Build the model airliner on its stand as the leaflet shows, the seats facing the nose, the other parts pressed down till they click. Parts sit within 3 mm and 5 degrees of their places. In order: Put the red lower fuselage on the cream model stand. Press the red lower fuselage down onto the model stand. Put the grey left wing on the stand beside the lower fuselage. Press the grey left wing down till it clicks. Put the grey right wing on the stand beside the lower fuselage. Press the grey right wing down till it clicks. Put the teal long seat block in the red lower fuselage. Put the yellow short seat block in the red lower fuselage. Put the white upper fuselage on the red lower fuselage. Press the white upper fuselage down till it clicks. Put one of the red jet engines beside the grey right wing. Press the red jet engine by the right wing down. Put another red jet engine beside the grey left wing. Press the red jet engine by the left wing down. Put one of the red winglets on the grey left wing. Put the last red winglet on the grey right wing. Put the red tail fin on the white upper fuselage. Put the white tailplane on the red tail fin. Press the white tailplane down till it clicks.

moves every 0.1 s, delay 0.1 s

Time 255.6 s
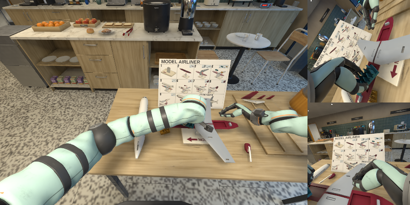C545 R575614351424564513517500599000t512535603i518542606m504541605e627546267 L533618345485599504464498407025t513481604i518444606m504443605e458586304 E500542

L500508507500482500500e516481503
L500507506500483500500e516484501
L499505504500485499500e515487500
L499503502500488499500e512490499
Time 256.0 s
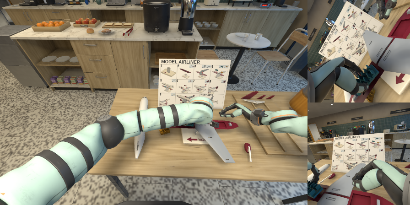C545 R575615351424564513517500599000t512535603i518542606m504541605e627546267 L533623349484599500490499401025t513481604i518444606m504443605e464579305 E500542

L499502502500492500500
L499500500501496500500
hold
L498499499500500500500
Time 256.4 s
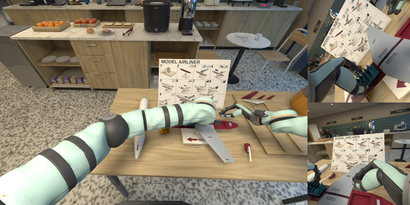C545 R575615351424564513517500599000t512535603i518542606m504541605e627546267 L533624350485599499501499400025t513481604i518444606m504443605e468577305 E500542

hold
hold
L500497498503501499500e499496503
L500497498506501498500e495495504
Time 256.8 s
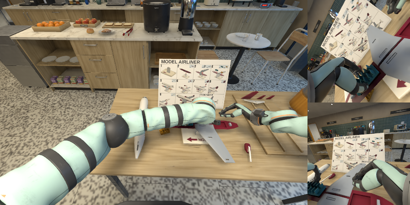C545 R575615351424564513517500599000t512535603i518542606m504541605e627546267 L534624350485599501500501400025t513481604i518444606m504443605e467576305 E500542

L499497498507501498500
L499497497507501498500e495496503
L499497497507501497500
L499497498506501497500e496494504
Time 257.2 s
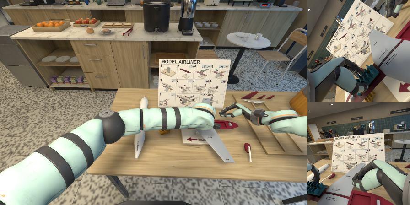C545 R575615351424564513517500599000t512535603i518542606m504541605e627546267 L534624350488599510499510401025t513481604i518444606m504443605e465575306 E500542

L499501498
L499503498501500500500e502495501
L498502498e502493502
Le501493502
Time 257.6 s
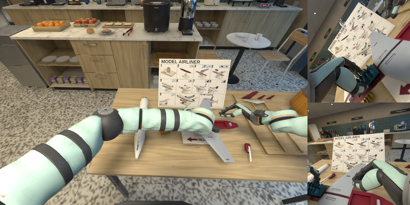C545 R575614351424564513517500599000t512535603i518542606m504541605e627546267 L534625349490598515498515401025t513481604i518444606m504443605e464573307 E500542

L497499497t500489498i499509497
L495499496499500500500e499493502
L496499498496500502500e503490501
L499500500493500503500e509490499
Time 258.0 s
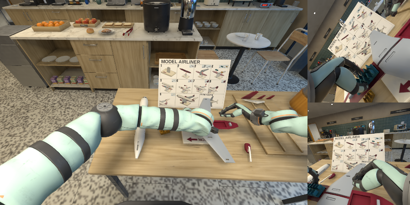C545 R575615351424564513517500599000t512535603i518542606m504541605e627546267 L533625349489598514498514401025t513481604i517444605m504443605e463570309 E500542

L500501501491500504500e512490498
L499501501491500504500e514489498
L500501501492500504500
L500500501494500503500e512495496
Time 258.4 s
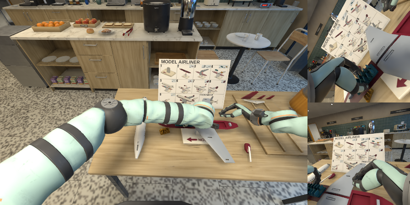C545 R575615351424564513517500599000t512535603i518542606m504541605e627546267 L533627350483599501498501400025t513481604i517444605m504443605e467566308 E500542

hold
L499498499500500499500
Ri500497499
hold
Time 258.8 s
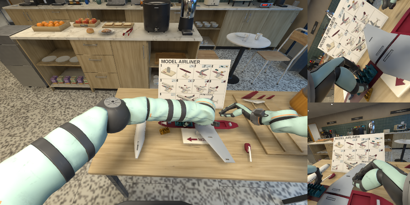C545 R575614351424564513517500599000t512535603i518542606m504541605e627546267 L533627350482598498498497400025t513481604i517444605m504443605e470564308 E500542

hold
Lt500492498i500507498m500502499
Lt500497500i500502500m500501500
Lt500501500i500499500m500499500
Lt500501500i500499500m500498500
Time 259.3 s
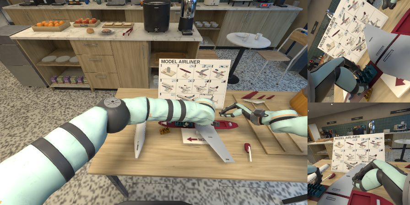C545 R575614351424564513517500599000t512535603i519542605m504541605e627546267 L533627350482598498498497400026t513482605i517443606m504442605e470564308 E500542

Lt500502500i500498500m500498500
Lt500502500i500498500m500497500
Lt500505500i500493500m500494500
Li500492500m500493500
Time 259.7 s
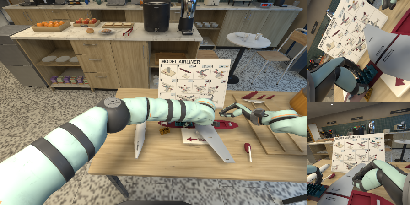C545 R575614351424564513517500599000t512535603i519542605m504541605e627546267 L533627350482598498498497400031t513484605i517441606m504439605e470564308 E500542

hold
hold
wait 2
L499498499
L499495499
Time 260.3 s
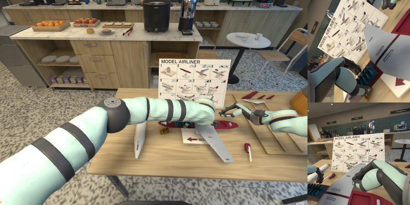C545 R575614351424564513517500599000t512535603i519542605m504541605e627546267 L533627350482598498498497400042t512488605i518433606m504433605e470564308 E500542

L500492499
L500487499
L501482498e502485501
L501477498e503478502
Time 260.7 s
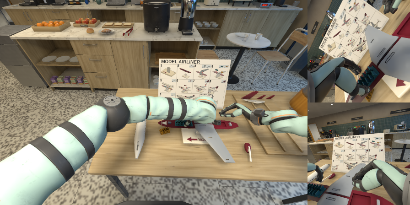C545 R575614351424564513517500599000t512535603i519542605m504541605e627546267 L534623350482598498498497400042t512488605i518433606m504433605e470560308 E500542

L501474499e503480501
L501476499e501485500
L501480499e504487500
L500488499e503491499
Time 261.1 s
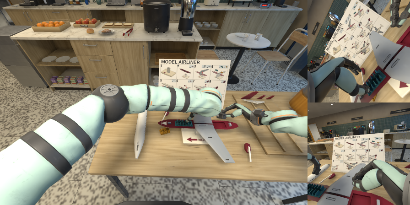C545 R575615351424564513517500599000t512535603i519542605m504541605e627546267 L535614350482598498498497400042t512488605i518433606m504433605e470554309 E500542

hold
hold
hold
B500501500
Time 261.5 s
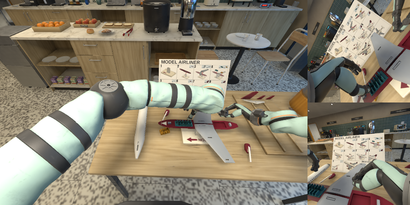C545 R575615352424564513517500599000t512535603i519542605m504541605e627546267 L535612350482598498498497400042t512488605i518433606m504433605e470551309 E500542

B501510500
B503523500
B505533500
B505533500
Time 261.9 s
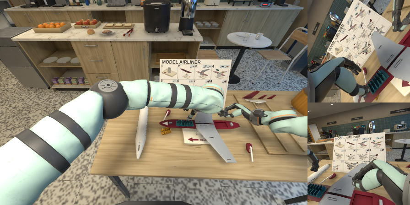C545 R573615352424564513517500599000t512535603i519542605m504541605e622546268 L534612350482598498498497400042t512488605i518433606m504433605e464551310 E500542

B503522500
hold
hold
hold
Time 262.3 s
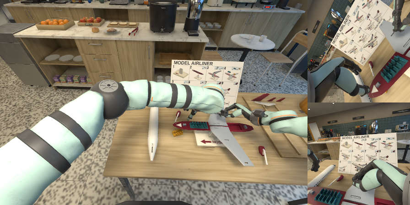C545 R577614351425565513517500599000t512535603i519542605m504541605e632546266 L537611350484599497498497400042t512488605i518433606m504433605e476551308 E500542

hold
R493497500
hold
hold
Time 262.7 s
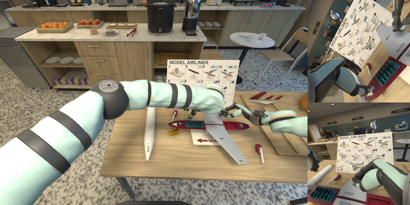C545 R574615352424564513517500599000t512535603i519542605m504541605e625546267 L534612350482598498498497400042t512488605i518433606m504433605e468551310 E500542

hold
hold
hold
B500504500
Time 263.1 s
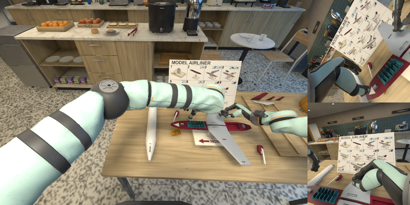C545 R575615351424564513517500599000t512535603i519542605m504541605e627546267 L536612350482598498498497400042t512488605i518433606m504433605e471551309 E500542

B500516500
B500529500
B500537500
B500535500
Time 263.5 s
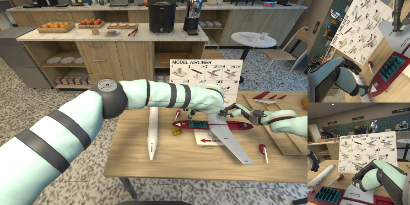C545 R573615352424564513517500599000t512535603i519542605m504541605e624546267 L533612350482598498498497400042t512488605i518433606m504433605e466551309 E500542

B499523500
hold
L512500498
hold
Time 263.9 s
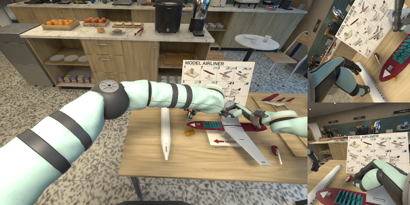C545 R577614351425565513517500599000t512535603i519542605m504541605e632546267 L537611350484599498498497400042t512488605i518433606m504433605e476552309 E500542

hold
hold
R490495499
hold
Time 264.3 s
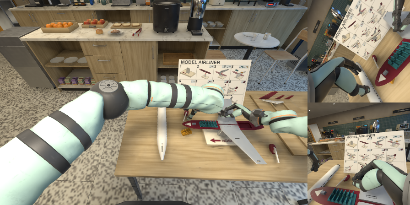C545 R574615351424564513517500599000t512535603i519542605m504541605e625546267 L534612350482598498498497400042t512488605i518433606m504433605e468551309 E500542

hold
hold
hold
L493499498500499496500t500502500i500498500m500498500
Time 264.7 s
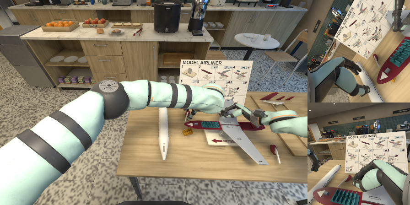C545 R575615351424564513517500599000t512535603i519542605m504541605e627546267 L535612350482598498498497400042t512488605i518433606m504433605e471552309 E500542

L485501496500497491500
L481504496501496487500
L480509495501495485500
L481514494500494485500
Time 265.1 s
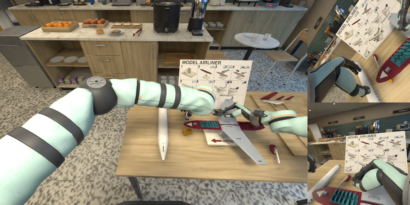C545 R575615351424564513517500599000t512535603i519542605m504541605e627546267 L531613349494600498501498400045t512489605i518432606m504432605e461552313 E500542

L483519495500494484500
L486522496501495484500
L490523497502495485500
L494524498502495484500
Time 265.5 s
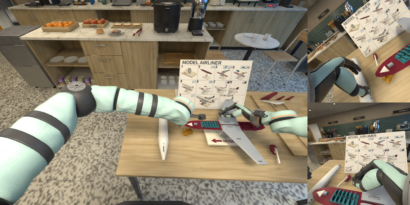C545 R575615351424564513517500599000t512535603i519542605m504541605e627546267 L525622347519598500509498400045t512490605i518431606m504431605e446559315 E500542

L498525499502494484500
L502525500503494485500e493528493
L507523501504495484500
L510521501504495484500e498536487
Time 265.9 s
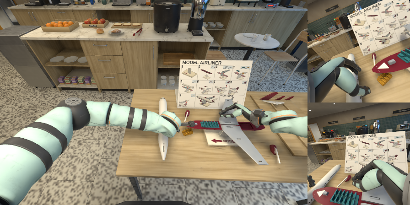C545 R575615351424564513517500599000t512535603i519542605m504541605e627546267 L525633348541591506518499402045t512490605i518431606m504431605e440571313 E500542

L511518502504495484500e500540483
L510514502505495485500e501538481
L509511501504495487500e503534480
L506508501503496490500e504526483
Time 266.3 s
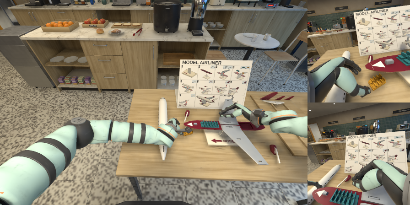C545 R575615351424564513517500599000t512535603i519542605m504541605e627546267 L531641349560579515525499403045t512490605i518431606m504431605e440587306 E500542

L505505501503497493500e504518488
Le503510493
hold
L499498499501500499500
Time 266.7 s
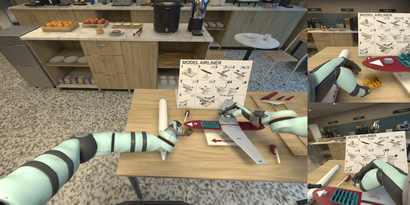C545 R575615352424564513517500599000t512535603i519542605m504541605e627546267 L533644350567571520529500404045t512490605i518431606m504431605e441595301 E500542

hold
hold
L507504501e511505496
L515511503e522510491
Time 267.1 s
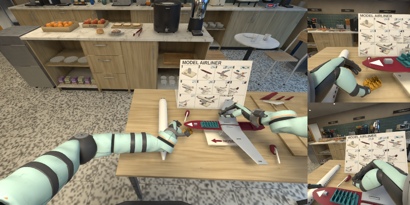C545 R575615352424564513517500599000t512535603i519542605m504541605e627546267 L533644350568571520529500404045t512490605i518431606m504431605e441596301 E500542

L516512504
L514510503
L511507502
L507505501
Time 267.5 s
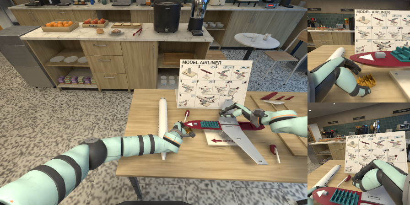C545 R575615351424564513517500599000t512535603i519542605m504541605e627546267 L540649352568571520529500404045t512490605i518431606m504431605e450598298 E500542

L504503501
L502501500
L501500499
L500499499
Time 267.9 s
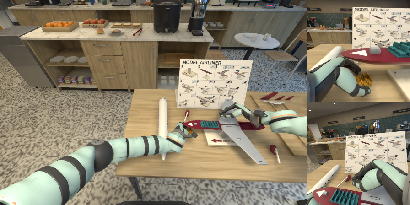C545 R575615351424564513517500599000t512535603i519542605m504541605e627546267 L543652353568571520529500404045t512490605i518431606m504431605e454598297 E500542

hold
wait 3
L498498499
hold
hold
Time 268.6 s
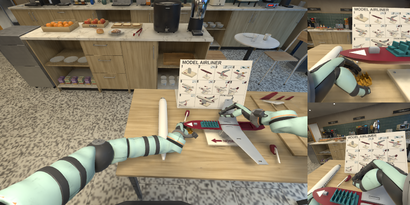C545 R575615351424564513517500599000t512535603i519542605m504541605e627546267 L543652353568571520529500404045t512490605i518431606m504431605e454598296 E500542

hold
Lt500495500i500505500m500505500
hold
Lt500495500i500505500m500505500
Lt500495500i500506500m500505500
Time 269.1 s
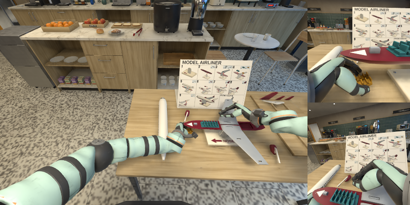C545 R575615351424564513517500599000t512535603i519542605m504541605e627546267 L543652353568571520529500404038t513486605i517436606m504436605e454598296 E500542

Lt500496500i500506500m500505500
Lt500495500i500506500m500505500
Lt500495500i500506500m500505500
Lt500498500i500502500m500505500
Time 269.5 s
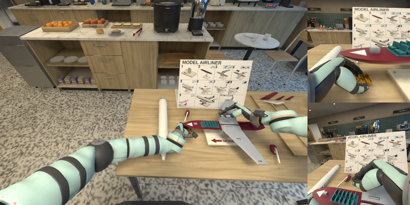C545 R575615351424564513517500599000t512535603i519542605m504541605e627546267 L543652353568571520529500404027t513481605i518442606m504442605e454598296 E500542

Lt500497499i500503499m500501500
Lt500493498i500505498
Lt501488497i500507498m500502499
Lt501488497i500507498
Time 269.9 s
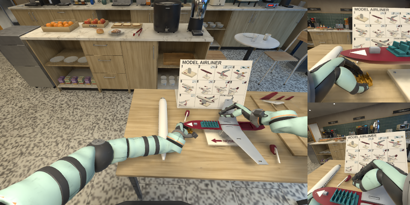C545 R575615351424564513517500599000t512535603i519542605m504541605e627546267 L543652353568571520529500404026t512481604i518443605m504442606e454598296 E500542

L499497499t501489498
L499496499i500508498
L497494499m500503498
L495491498
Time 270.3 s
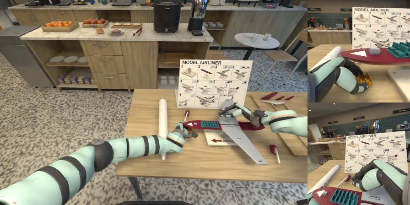C545 R575615351424564513517500599000t512535603i519542605m504541605e627546267 L543651353568571520529500404025t513480604i518443605m504442605e454598297 E500542

L491488496
L486486495
L480482494e476498506
L474477492e469496507
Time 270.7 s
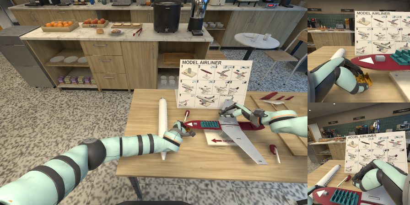C545 R575615351424564513517500599000t512535603i519542605m504541605e627546267 L537645351568571521529500404025t513480604i518443605m504442605e444598298 E500542

L471471490500500500500e465501501
L469465490e464504496
L471462491e468498498
L477459493e476491503
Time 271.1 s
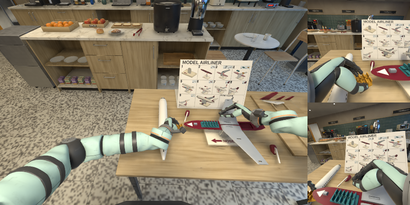C545 R575615351424564513517500599000t512535603i519542605m504541605e627546267 L525633348567571521529500404025t513480604i518443605m504442605e432599298 E500542

L487460496e486489507
L497465499e498489508
L503472500e504490508
R499498499 L505479500
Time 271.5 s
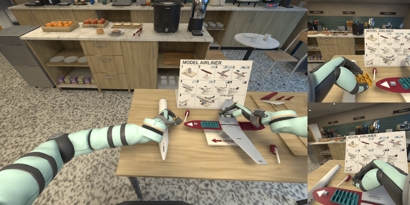C545 R575615352424564513517500599000t512535603i519542605m504541605e627546267 L522616347567571521529500404025t513480604i518443605m504442605e426594301 E500542

L504487500
L501493500
hold
hold
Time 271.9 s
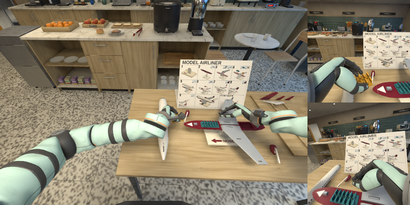C545 R575615352424564513517500599000t512535603i519542605m504541605e627546267 L523613347567571520529500404025t513480604i518443605m504442605e427593302 E500542

hold
B500498500
B502489500
Lt502489498m500503500 B504478500
B506467500
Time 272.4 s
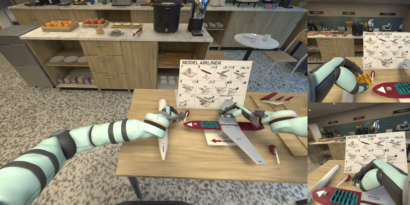C545 R576614352425564513517500599000t512535603i519542605m504541605e629546267 L523613347568570521529500404025t513480604i518443605m504442605e429593302 E500542

B508456501
B509448501
B510443500
B511439500
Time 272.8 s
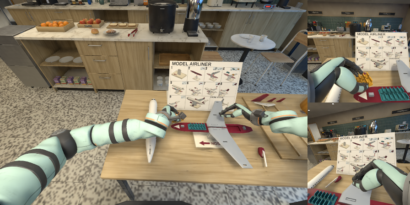C545 R576615352424564513517500599000t512535603i519542605m504541605e628546267 L523613347568571520529500404025t513480605i518443605m504442605e428593302 E500542

B511438501
B510440501
B510444500
B509449500
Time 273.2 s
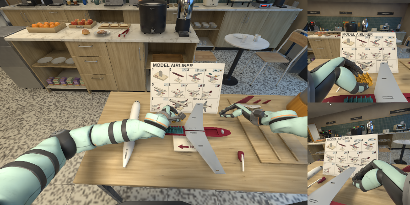C545 R575615351424564513517500599000t512535603i519542605m504541605e630546267 L522613347567571520529500404025t513480605i518443605m504442605e429593302 E500542

B507458500
B506467500
B504478500
B501490500
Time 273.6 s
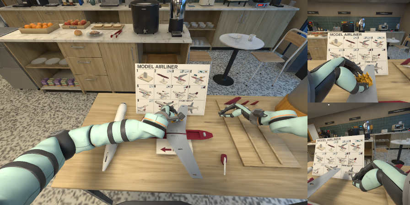C545 R574615351424564513517500599000t512535603i519542605m504541605e625546267 L521613347567571521529500404025t513480605i518443605m504442605e424593302 E500542

hold
hold
hold
hold
